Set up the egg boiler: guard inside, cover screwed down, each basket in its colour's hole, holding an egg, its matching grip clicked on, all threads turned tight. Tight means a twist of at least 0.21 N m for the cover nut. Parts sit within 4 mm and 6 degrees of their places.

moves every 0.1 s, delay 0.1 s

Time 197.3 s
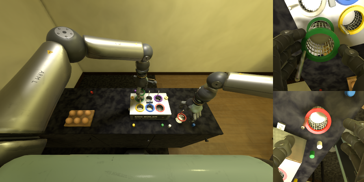C551 R585647320500600500550500414079t500450645i523547647m500547646r477547647e634544277 L507631355500600500464500407060t500542645i523471647m500464647r477473647e446534320 E500552

hold
hold
R499507498 L497505498
R500518498500499500500 L495514498500499499500
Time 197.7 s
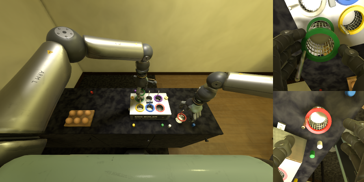C551 R585649320500600500550500413079t500450645i523547647m500547646r477547647e634544277 L506631355500600500464500407060t500542645i523471647m500464647r477473647e445535321 E500552

R500527498e498514506 L495519498
R499534499m500499500e497521508 L497520499
R499532499t500504500i500496500m500496500r500497500e497517507 L499521499
R499524498t500505500i500495500m500495500r500496500e497512505 L499525498t500491499r500505499e503508500
